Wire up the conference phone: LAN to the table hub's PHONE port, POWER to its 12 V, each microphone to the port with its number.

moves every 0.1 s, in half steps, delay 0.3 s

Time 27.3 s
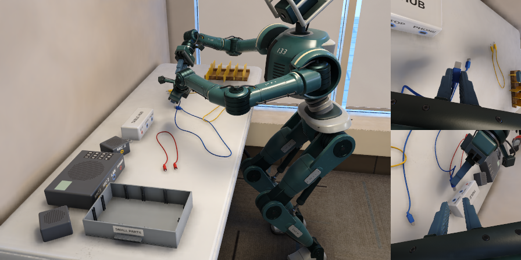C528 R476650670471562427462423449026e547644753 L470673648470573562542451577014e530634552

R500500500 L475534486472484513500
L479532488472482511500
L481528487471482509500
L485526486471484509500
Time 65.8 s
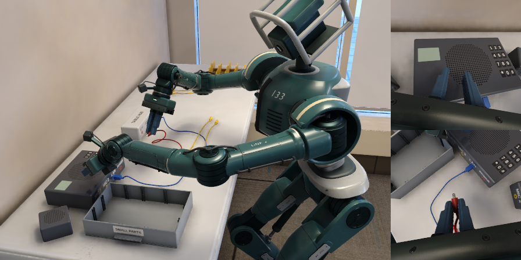C528 R454657545466586461424500566010e502646626 L406676516436564543556500583026e504634452

R480530490498536502500
R485538495500536502500
R489544498500536502500
R492546499500536502500
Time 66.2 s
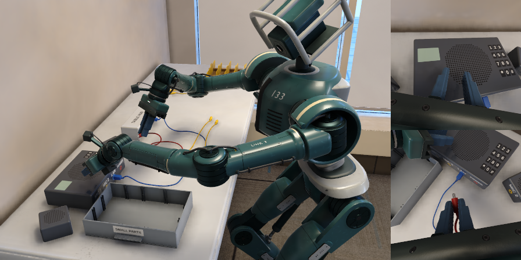C528 R447659541455585472448501585010e496647618 L406676516437564543557500582026e504634452

R491546498500536502500
R492544499500536502500
R492544499500536502500
R494546499500536500500e493508475
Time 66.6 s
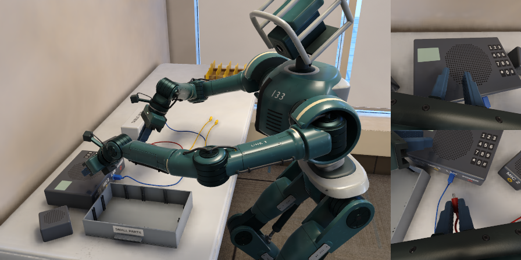C528 R444668540449585486474500596010e496652613 L406676516437564543557501582026e504634452

R494546499500536500500e490496477
R493544497500536502500e489494476
R494546499500536502500e489496474
R496534499500528502500e490496479
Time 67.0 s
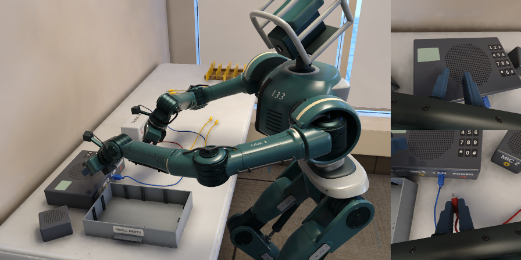C528 R442679540446584501502500600010e494654607 L406676516437564543557500582026e504634452

R498514500
hold
hold
R500500500
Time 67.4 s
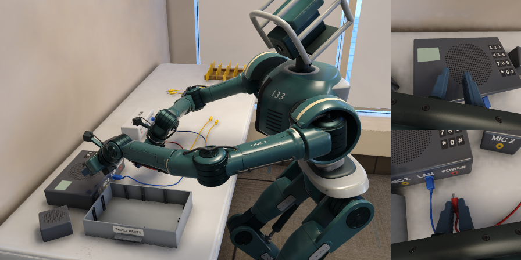C528 R441687540447584513524500597010e493653603 L406676516437564543557500582026e504634452

R491506504 L500506502
R474516511e497486507 L501518506
R462522517e496480511 L499528508500498500500
R459522520e498488509 L499530508
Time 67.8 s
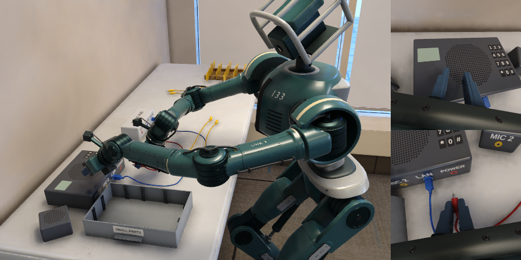C528 R441687540447584513524500597010e492653603 L406676516437564543557500582026e504634452

R468518516 L501530506
R485508507 L505530503
R496500501 L506530499
L508544497
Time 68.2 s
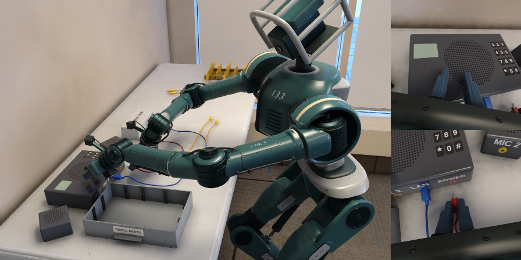C528 R434691543447584514525500597010e492650605 L406681517436564543556500583026e504636454

L507552495
hold
hold
hold
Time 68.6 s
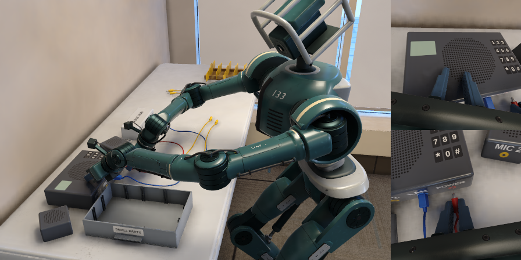C528 R432691544447584513524500597010e492650605 L406683518434561544556501583026e505639453

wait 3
R494506499
hold
R494506499
R496504499
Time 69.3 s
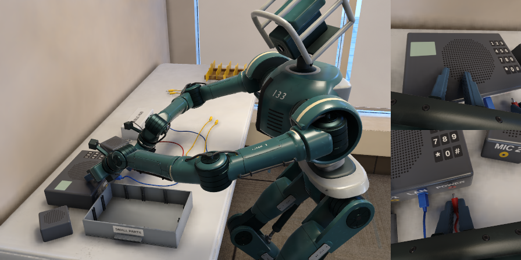C528 R432692544447584513524500597010e492651605 L406683518433560545556501583026e505639453

hold
hold
R490504502499500494500
R484502503498498490500
R480502504498498490500
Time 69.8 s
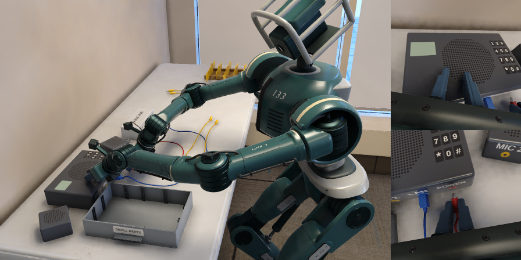C528 R432692544447584513524500597010e492651605 L406683518433560545556501583026e505639453

R477504506499500496500
R482506503
R486502503
hold
